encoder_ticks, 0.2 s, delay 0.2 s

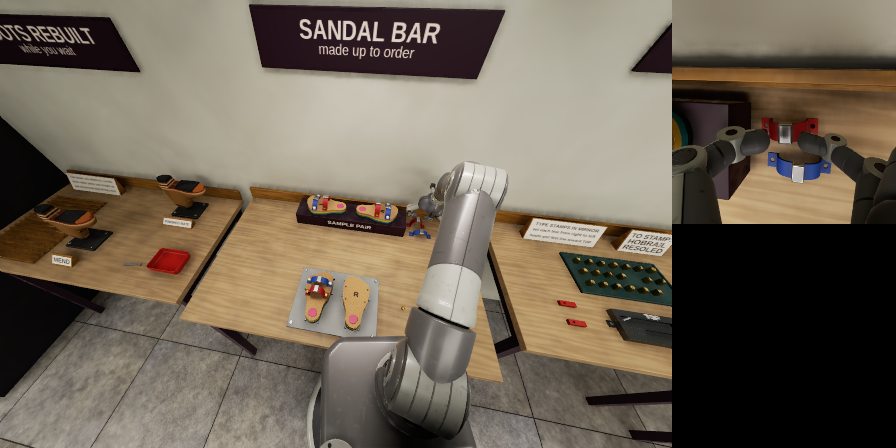R joints 24 60 -2 72 11 43 50, 754 -265 891, 30 9 -95, -19 -97 -15, 28, tips 0 -27 158, 30 125 157, 0 24 160, -30 125 157. Torso joints 836. Base. Camera 18 155 1702, 65 -1 -76, -1 -100 0
2324,2726,2028,2864,2179,2535,2613,28,0,-27,158,30,125,157,0,24,160,-30,125,157,836,0,0,2048

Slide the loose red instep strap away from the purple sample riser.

2324,2737,2030,2860,2182,2527,2613,28,0,-27,158,30,125,157,0,25,160,-30,125,157,836,0,0,2048
